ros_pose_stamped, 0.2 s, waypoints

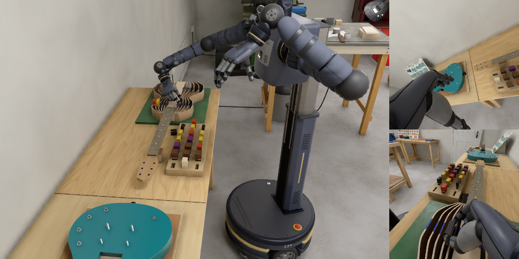R 469 -296 80, -53 19 -83, 34 94 0, 15, tips 18 25 124, 15 66 125, 7 45 63, -10 43 56, -22 42 51. L 398 382 463, 0 0 -100, -100 0 0, 96, tips 15 12 123, 21 -106 124, 4 -106 125, -13 -107 122, -28 -104 102. Base. Camera 740 1315 877, -18 -84 -52, -97 23 -3
right_pose: {position: {x: 0.4695, y: -0.2964, z: 0.0798}, orientation: {x: -0.165, y: -0.942, z: -0.050, w: 0.288}}
right_gripper: {position: 0.0149}
right_thumb: {thumb_x: 0.0181, thumb_y: 0.0253, thumb_z: 0.1243}
right_index: {index_x: 0.0149, index_y: 0.0656, index_z: 0.1251}
right_middle: {middle_x: 0.0068, middle_y: 0.0449, middle_z: 0.0630}
right_ring: {ring_x: -0.0099, ring_y: 0.0431, ring_z: 0.0563}
right_little: {little_x: -0.0216, little_y: 0.0421, little_z: 0.0512}
left_pose: {position: {x: 0.3983, y: 0.3818, z: 0.4634}, orientation: {x: 0.706, y: -0.708, z: 0.000, w: 0.001}}
left_gripper: {position: 0.0960}
left_thumb: {thumb_x: 0.0150, thumb_y: 0.0120, thumb_z: 0.1231}
left_index: {index_x: 0.0211, index_y: -0.1057, index_z: 0.1242}
left_middle: {middle_x: 0.0040, middle_y: -0.1062, middle_z: 0.1253}
left_ring: {ring_x: -0.0125, ring_y: -0.1069, ring_z: 0.1215}
left_little: {little_x: -0.0281, little_y: -0.1044, little_z: 0.1022}
base: {forward: 0.0000, left: 0.0000, turn_left: 0.000}

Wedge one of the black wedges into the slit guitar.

right_pose: {position: {x: 0.4699, y: -0.2960, z: 0.0798}, orientation: {x: -0.166, y: -0.942, z: -0.050, w: 0.288}}
right_gripper: {position: 0.0005}
right_thumb: {thumb_x: 0.0210, thumb_y: 0.0593, thumb_z: 0.1113}
right_index: {index_x: 0.0204, index_y: 0.0365, index_z: 0.1130}
right_ring: {ring_x: -0.0100, ring_y: 0.0433, ring_z: 0.0561}
right_little: {little_x: -0.0220, little_y: 0.0420, little_z: 0.0516}
left_pose: {position: {x: 0.3989, y: 0.3819, z: 0.4631}, orientation: {x: 0.706, y: -0.708, z: -0.001, w: 0.001}}
base: {forward: 0.0000, left: 0.0000, turn_left: -0.001}
